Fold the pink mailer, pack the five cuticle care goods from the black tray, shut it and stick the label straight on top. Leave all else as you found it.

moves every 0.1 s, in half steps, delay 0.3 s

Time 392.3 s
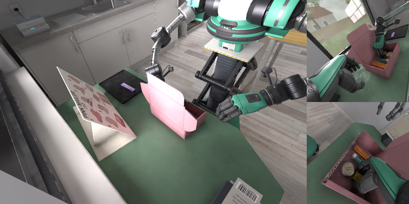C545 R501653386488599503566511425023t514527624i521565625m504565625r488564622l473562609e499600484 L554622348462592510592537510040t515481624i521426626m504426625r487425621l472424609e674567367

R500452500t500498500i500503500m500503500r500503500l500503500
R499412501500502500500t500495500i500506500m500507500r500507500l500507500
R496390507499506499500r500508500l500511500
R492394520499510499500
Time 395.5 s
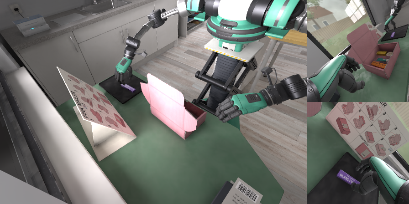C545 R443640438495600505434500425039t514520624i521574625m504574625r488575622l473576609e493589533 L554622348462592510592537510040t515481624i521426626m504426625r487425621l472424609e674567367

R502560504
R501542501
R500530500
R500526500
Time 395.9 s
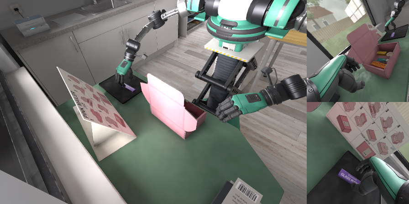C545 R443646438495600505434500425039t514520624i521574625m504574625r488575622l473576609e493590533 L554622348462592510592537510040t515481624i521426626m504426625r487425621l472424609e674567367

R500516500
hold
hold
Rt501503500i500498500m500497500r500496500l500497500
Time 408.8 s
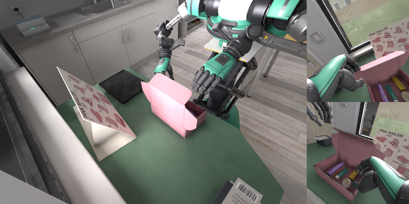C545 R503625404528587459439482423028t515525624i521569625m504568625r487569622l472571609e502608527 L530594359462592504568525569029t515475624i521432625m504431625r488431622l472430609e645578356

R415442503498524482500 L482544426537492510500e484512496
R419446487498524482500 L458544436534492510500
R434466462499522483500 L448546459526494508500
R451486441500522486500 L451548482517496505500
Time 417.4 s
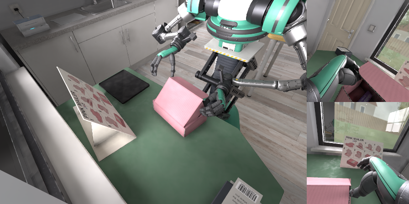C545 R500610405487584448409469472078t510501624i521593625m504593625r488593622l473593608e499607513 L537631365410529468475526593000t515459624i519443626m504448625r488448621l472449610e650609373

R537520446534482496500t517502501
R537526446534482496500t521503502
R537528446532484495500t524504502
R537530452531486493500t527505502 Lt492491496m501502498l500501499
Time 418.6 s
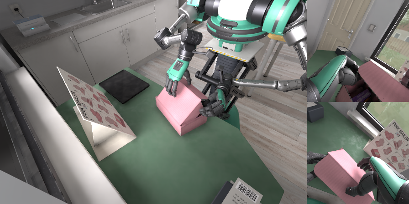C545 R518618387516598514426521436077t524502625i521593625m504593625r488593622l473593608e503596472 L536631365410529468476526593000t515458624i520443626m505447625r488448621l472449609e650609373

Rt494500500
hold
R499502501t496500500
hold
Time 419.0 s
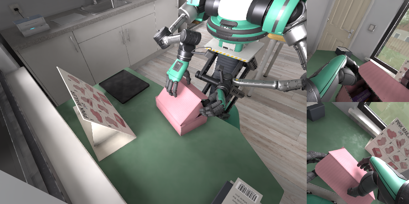C545 R518618387518597515426523437077t518501625i521593625m504593625r488593622l473593608e502596472 L536631365410529469476526593000t515459624i520444626m505447625r488448621l473450609e650609373

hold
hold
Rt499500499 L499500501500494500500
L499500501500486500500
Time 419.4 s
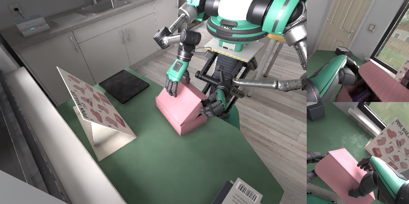C545 R518618387518597515426523437078t514500625i521593625m504593625r488593622l473593608e502596472 L536631365410529469476526593000t515459624i520444626m505447625r488448621l473450609e650609373

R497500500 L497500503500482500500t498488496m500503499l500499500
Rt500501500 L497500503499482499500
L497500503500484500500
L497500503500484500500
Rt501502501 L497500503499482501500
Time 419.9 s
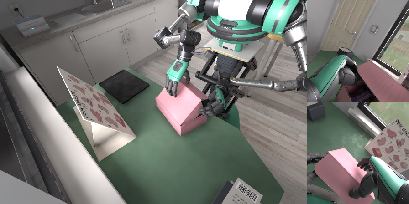C545 R518619387518597515426523437079t514499624i521593625m504593625r488593622l473594608e502596472 L536631365413529460467526591000t515459624i520444626m505447625r488448621l473450609e646614376

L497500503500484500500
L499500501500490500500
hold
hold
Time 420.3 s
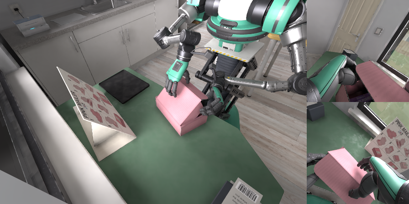C545 R518618387517597515426523437079t514500624i521593625m504593625r488593622l473594608e502596472 L536631365417529452458526587000t515458624i520444626m505447625r488448621l473449609e642617379

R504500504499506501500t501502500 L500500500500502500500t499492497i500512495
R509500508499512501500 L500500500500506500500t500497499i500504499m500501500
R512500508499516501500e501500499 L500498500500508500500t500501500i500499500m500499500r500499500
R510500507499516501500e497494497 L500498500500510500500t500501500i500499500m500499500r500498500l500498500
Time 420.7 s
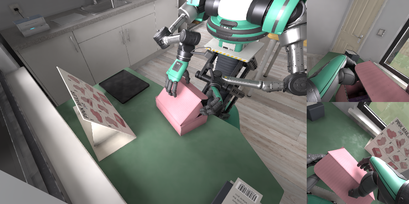C545 R518618387518597515426523437078t515500624i521593625m504593625r488593622l473594608e502596472 L536631365420529448454526585000t515458624i520444626m505447625r488448621l473449609e640618380

R509500508500514503500e496490499 L500498497500510500500t499502500i500499500m500498500r500497500l500497500
R510502510500514500500e496490499 L501498499500508500500t499502500i500498500m500498500r500497500l500497500
R510500510500514500500t500499500e496490499 L501498499500508500500t500507500i500495499m500494500r500494500l500494500
R510500510500514500500e496492499 L504498501499510499500t500511500i500491499m500490500r500490501l498487500
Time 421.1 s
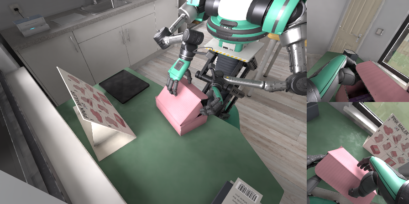C545 R519618388518598512420522444077t515502624i521593625m504593625r488593622l473594608e502596472 L536631365417529452459526587001t515460624i520442626m505445626r488447621l473449609e643617379

Re496490499 L527492506499516499500t500513500i501490500m500488500r500489501l499489501
R503500503500504500500t500499500i500499500e493488499 L551484510499520499500t500509500r500491501l499488500
Re492486500 L562480498495524490500l501493500
L556480481492526482500m499499500
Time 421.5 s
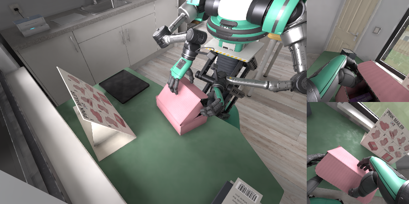C545 R521619390519598510415521452078t515501624i521594625m505594625r488593622l473594608e501594472 L536631365414530457464526590014t515467624i520437625m505439626r488440621l473441609e645615377

R503502500m499500500e493484502 L543482466489528476500
R501502501499500501500e490482502 L527488462488526472500l500499500
Re490482502 L510490463491526469500i500501500
L499492466493526469500
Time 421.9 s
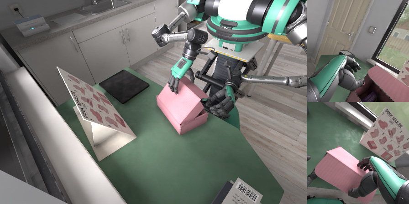C545 R522619390519598510414521454078t515500624i521594625m505594625r488593622l473594607e500592472 L547628365411534470481531593030t515475624i521430626m504431626r488431622l473429609e660601371

R500500500e494486500 L491492469496528472500
Re494484500 L485498472498528470500
L482498475500530470500
R501502501i500499501 L481498477500530470500
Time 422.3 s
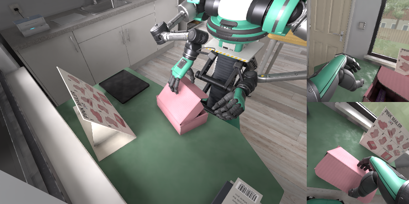C545 R522619391518598509414520453079t515500624i521594625m504594625r488593622l473594607e498589473 L550627358415551484505538592030t515476624i521431626m504431626r488431622l473428609e669584367

L480498478499528472500
Rt500501500 L477498478499528472500
R500502500501500501500 L475498477499530472500
Rm501499500 L475498477499530472500
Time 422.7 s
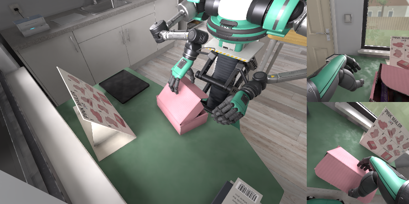C545 R522619391518598509414520454079t515500624i521594625m504594625r488593622l473594607e498587473 L547627353426567500532535588030t515476624i521431626m504431626r488431622l473428609e670577366

R501502501 L472500480499532475500
L470500483498534479500
R501502501499500501500i500499499 L467500483497536483500
Rm499500500 L466500484495538487500
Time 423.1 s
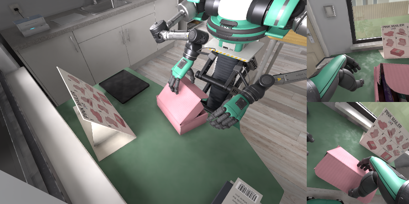C545 R522619391517598510414520454079t515500624i521594626m504594625r488593622l473594607e498587473 L542628349442580513556528578030t515476624i521431626m504431626r488431622l473428609e667575364

L464500488494540497500
L463500493493540504500
Ri499498500 L463500493493540507500
R501502501 L462498494493540510500
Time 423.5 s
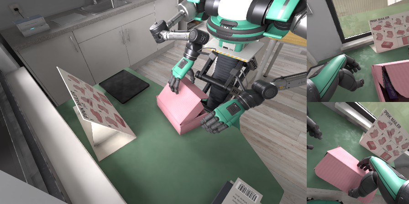C545 R522619391516598509413518454078t515500624i521594625m504594625r488593622l473594607e498587473 L536628346457587524576521561030t515476624i521431626m504431626r488431622l473428609e659575360

Ri500498501m500499501 L462498494493538513500
L460500496493538513500
L460500496493538513500
R501502501500500500500 L460500496493540513500
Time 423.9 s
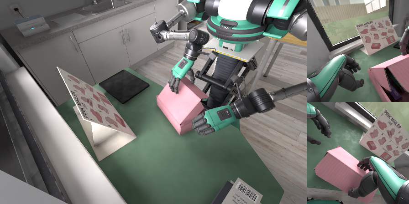C545 R522619391516598509413519454078t515500624i521593625m504594625r488593622l473594607e498587473 L529628344461587532589526536030t515476624i521431626m504431626r488431622l473428609e650578358

Ri500499500 L460502496493540513500
Rm501499500 L458502501492538512500
R501502501500500500500 L451506514490538510500
L443510529492538509500
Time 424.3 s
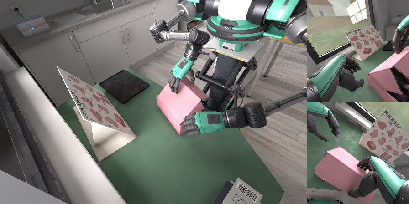C545 R522619391516598509413518453078t515500624i521593626m504594626r488593622l473594607e498587473 L520628344463585539593536510030t515476624i521431626m504431626r488431622l473428609e637587358

L434518553490536507500e402502520
L427524572487532505500e406498524
R503502500 L423530582486530503500e406498533
Rm500499499 L425530583487530502500
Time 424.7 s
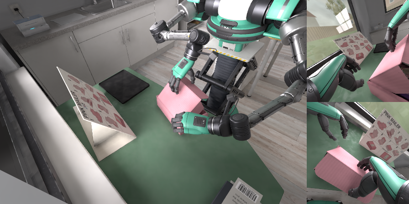C545 R522620391515598509413518453078t515500624i521593625m504594626r488593622l473594607e498587473 L509630348469584544588543480030t515476624i521431626m504431626r488431622l473428609e613591362

R501502501499500501500 L435532578489528503500
L451532569490522502500
Rm500499500 L483536547493512502500
R503500500m500500501 L509532528
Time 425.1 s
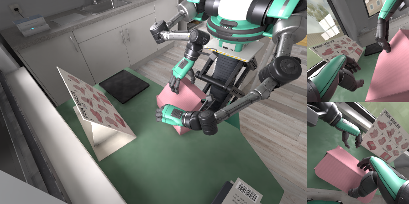C545 R522620391515598509413518454078t515500624i521593625m504594625r488593622l473594607e498587473 L496635362476587543581543460030t515476624i521431626m504431626r488431622l473428609e598591368

L516522509500500500500
Rt499500500
L501500501
hold
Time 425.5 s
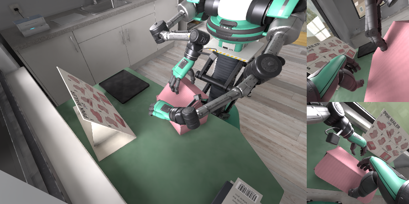C545 R522620391515599508413517453078t515500624i521593625m504593625r488593622l473594607e498587473 L492642373479589541575541449030t515476624i521431626m504431626r488431622l473428609e591593374

R501502501
Rm499500500
hold
R500500500501500496500t500506500r500496500l500494502
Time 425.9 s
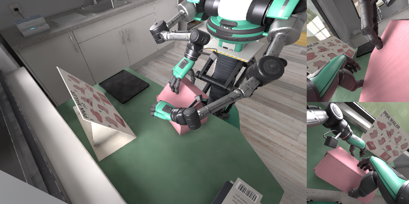C545 R523620391515599508413517453078t515500624i521593625m504594625r488593622l473594607e498587473 L492643374479588542576542449030t515476624i521431626m504431626r488431622l473428609e592594373

R499498501505504491500t500512500r500490500l500489502e497488497
R500498503503506494500t501506501i500496501m500498500r500496500l499498501e493480499
R503504503496504507500t501503501i500494501m500496500
R506510503491502519500t500504500i500491500m500495500r500499500l499504499e496492502
R507514504489500523500t500504500i500493500r500500499e497494500
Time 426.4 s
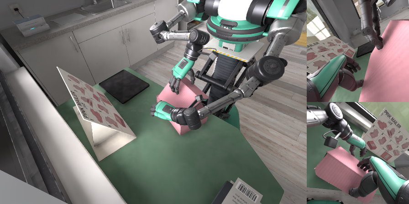C545 R523620391517598509413519454074t515505624i521593625m504594625r488589622l473586610e497587473 L493643374479588542576542449030t515476624i521431626m504431626r488431622l473428609e592594373

R504512504489500523500i500496500l500499500
R504512504489500520500t501504500i500495500m500497500r500499500l500497500
R503510503489500520500t501505500
R503512503489500520500
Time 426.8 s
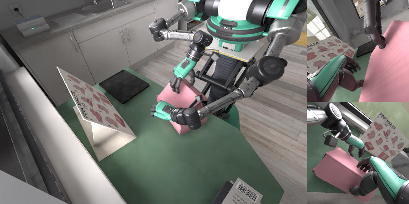C545 R523621391508600504411509455066t514508625i521588626m504590625r488587622l472588610e496584473 L493643374479588542576542449030t515476624i521431626m504431626r488431622l473428609e592594373

R504514501489500523500t500505500i499496500m500497500l500498500
R504518501485500527500t500505500i499495500r500499500l500497500
R504518501484500532500t500505500m500497500
R503518503483500533500t501506500i500496500m500497500l500497499
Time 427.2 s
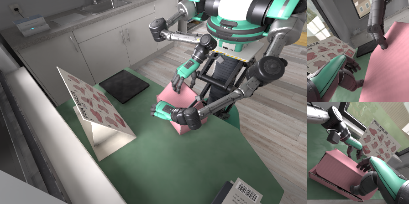C545 R523623391493600497411493455060t515511625i521585626m504587625r488586622l472585610e497584473 L493643374479588542576542449030t515476624i521431626m504431626r488431622l473428609e592594373

R501514501487500526500t501506499i500496499m500497499l500497500
Rt500506499i500496499m500497499r500499500l500497500
Ri500495500m500497500l500497500
Rt500505500m500497500
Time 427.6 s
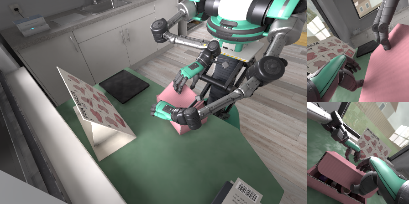C545 R523627392471595485416467457052t515515625i521581626m504583625r488585622l473580609e499586470 L493643374479588542576542449030t515476624i521431626m504431626r488431622l473428609e592594373

R499502499i500495500l500498500
R499504499499500501500t500506500m500498500r500499500
R504514501495500511500i500495499m500497500l500498500e505498491
R509526505491500519500
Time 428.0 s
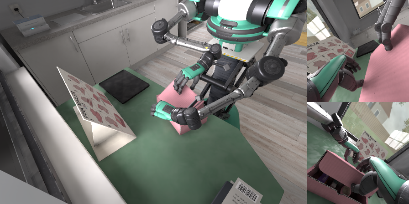C545 R523627391468593484417464458048t515517624i521579625m504580625r488585622l473577609e499586470 L493643374479588542576542449030t515476624i521431626m504431626r488431622l473428609e592594373

R511530505491500519500i500496500
R513530507495500511500r500499500
R510522504503500497500
R507514504512500478500t501505499
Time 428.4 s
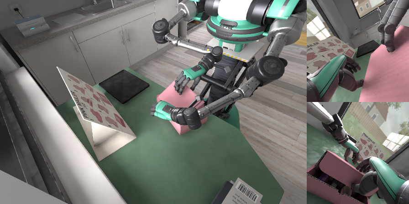C545 R524629392462590481419457459045t515518624i521578625m504579625r488584622l473575609e500586469 L493643374479588542576542449030t515476624i521431626m504431626r488431622l473428609e592594373

R503506503516500468500t501503500i500497500m500498500
R501504501517500464500t500502500i500498500 L500496497
R501504501517500464500t500501500e489500517 L500464492499500501500
R501506501519500465500m500498500 L502430483497498506500
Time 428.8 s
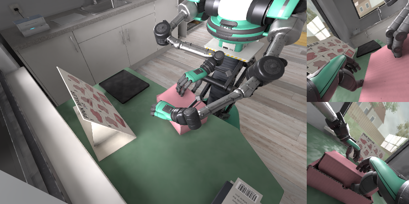C545 R526633393462591481419458459047t515518625i521578625m504580625r488583622l473575609e501589469 L493643374479588542576542449030t515476624i521431626m504431626r488431622l473428609e592594373

R500508500517500467500m500497500l500505500 L520432464496486510500e567488455
R500514500517500467500t500498500i501500500r500495500 L544458445495474514500e600506452
R500522500513500474500m501497500 L557480433495468517500e616514458
R503528500509500481500m501496500 L557484433495466520500
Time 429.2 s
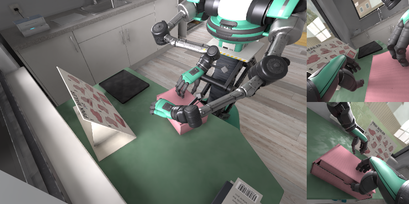C545 R527635393489599494411487455046t515518625i521578626m504580625r488583622l473575609e499589473 L493634371477588540575543450030t515476624i521431626m504431626r488431622l473428609e598591368

R501522501505500489500 L557486436495466517500
R501512501m500499500 L557486436495466517500
R501484501 L557490436495466517500
R501452501i500499500m499500500 L559494437495466517500
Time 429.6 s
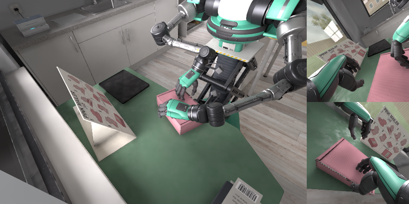C545 R528638393504600502411504455046t515517625i521578625m504577625r488578622l473580609e498591474 L501630359460586531579549464030t515476624i521431626m504431626r488431622l473428609e616593362

R499420499e494466489 L563498441495468517500e584504510
R500414500m500501500e494462486 L568504448495468517500e583506517
R501440501 L572510452494466519500e580514526
L572516455494466519500
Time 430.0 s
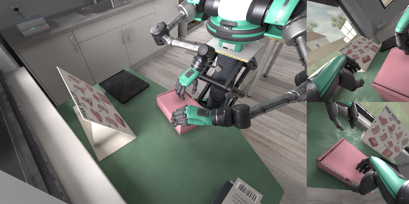C545 R528634394506600503411507455045t515516625i522578625m504576625r488578622l473580609e498590474 L512628346444581516579558481030t515476624i521431626m504431626r488431622l473428609e635595361

L571516454495466517500
L569518455495468517500e553558561
L569516455495466517500e541570574
L572518452495466517500
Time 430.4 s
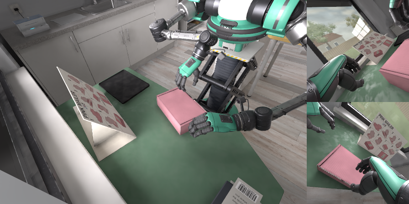C545 R528622394506600503411507455046t515516625i521577625m504577625r488578622l473580609e497585473 L526629334432574498574568497030t515476624i521431626m504431626r488431622l473428609e652598366

L572516452494466519500
L572520452495466517500
L572520452495464517500
L571518454495464517500e480560583
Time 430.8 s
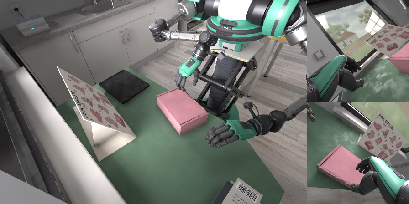C545 R528622394506600503411507455046t515516625i521577625m504577625r488578622l473580609e497585473 L540631324427565479564576511030t515476624i521431626m504431626r488431622l473428609e661610379

L571518454495464517500e467556579
L571518454494466519500e453552574
L571518454494466519500
L565518457493466516500
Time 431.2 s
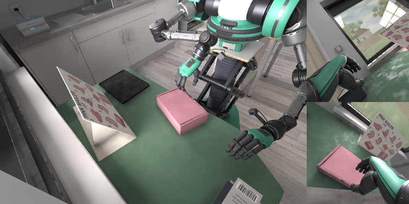C545 R528622394506600503411507455046t515516625i521577625m504577625r488578622l473580609e497585473 L555634313427555459550584522030t515476624i521431626m504431626r488431622l473428609e661622396

L542512473496476510500
L515508490
hold
hold
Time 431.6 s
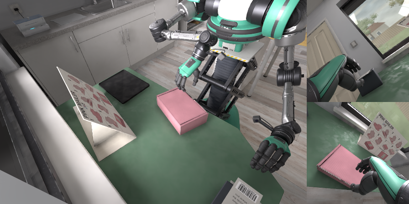C545 R528622394506600503411507455046t515516625i521577625m504577625r488578622l473580609e497585472 L569636303433544440534590528030t515476624i521431626m504431626r488431622l473428609e651631409

hold
hold
hold
L499498501
hold
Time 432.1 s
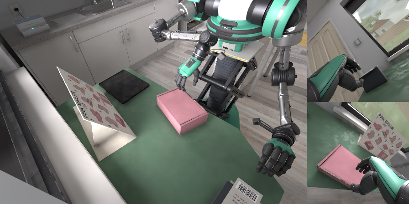C545 R528622394506600503411507455046t515516625i521577625m504577625r488578622l473580609e497585472 L571637301435542437531591529030t515476624i521431626m504431626r488431622l473428609e648633411

L499500501
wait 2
L475508477t501497499i500503499m500501499r500501500l500502500
L453514456t501493499i500505499m500502499
L448512451t500498500i500502500m500501500e445494451
L456508459t500494499i500503499m500502500e458492457
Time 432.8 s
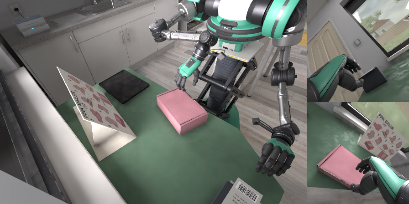C545 R528622394506600503411507455046t515516625i521577625m504577625r488578622l473580609e497585472 L571638301435542437531591529030t515475624i521431626m504431626r488431622l473428609e648633411

L465502464t500503500i500498500m500501500e463490463
L469500468e466490469
L480498481t500504501e480492481
Le493498493
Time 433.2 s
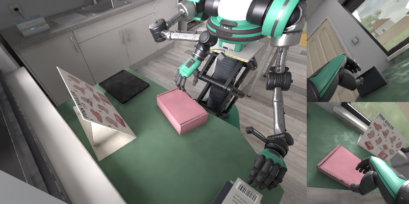C545 R528622394506600503411507455046t515516625i521577625m504577625r488578622l473580609e497585472 L560640292435542437531591529020t515470623i521436625m504433625r488432622l473430609e638632403

hold
hold
hold
hold
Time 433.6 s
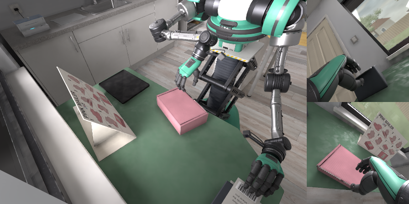C545 R528622394506600503411507455046t515516625i521577625m504577625r488578622l473580609e497585472 L557640289435542437531591529026t515474624i521433625m504433625r488432622l473430609e633630398

hold
L503500500
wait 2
L500498500
hold
